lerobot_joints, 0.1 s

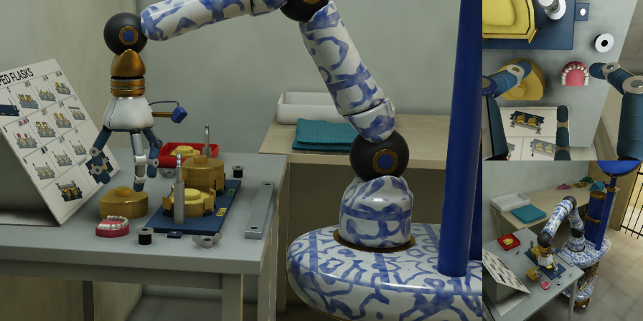R joints -6 22 14 88 -6 72 -37, 512 136 98, -1 -1 -100, 52 85 -2, 80, tips 0 -52 147, 40 23 147, -40 23 147. Torso joints 361. Base. Camera 222 1305 420, 8 -97 -24, -100 -8 2
{"j1.pos": -6.4, "j2.pos": 22.0, "j3.pos": 14.0, "j4.pos": 87.7, "j5.pos": -5.9, "j6.pos": 71.8, "j7.pos": -37.2, "grip.pos": 56, "thumb_x.pos": 0.0, "thumb_y.pos": -51.6, "thumb_z.pos": 146.9, "index_x.pos": 39.7, "index_y.pos": 22.8, "index_z.pos": 146.7, "middle_x.pos": -40.0, "middle_y.pos": 22.8, "middle_z.pos": 146.5, "t1.pos": 361.4, "forward.pos": 0.0, "left.pos": 0.0, "turn_left.pos": 0.0}

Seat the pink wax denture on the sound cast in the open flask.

{"j1.pos": -8.3, "j2.pos": 27.7, "j3.pos": 13.9, "j4.pos": 85.6, "j5.pos": -7.3, "j6.pos": 67.8, "j7.pos": -35.1, "grip.pos": 50, "thumb_x.pos": 0.0, "thumb_y.pos": -46.1, "thumb_z.pos": 146.9, "index_x.pos": 36.0, "index_y.pos": 20.8, "index_z.pos": 146.7, "middle_x.pos": -35.9, "middle_y.pos": 21.0, "middle_z.pos": 146.5, "t1.pos": 361.4, "forward.pos": 0.1, "left.pos": 0.0, "turn_left.pos": 0.0}
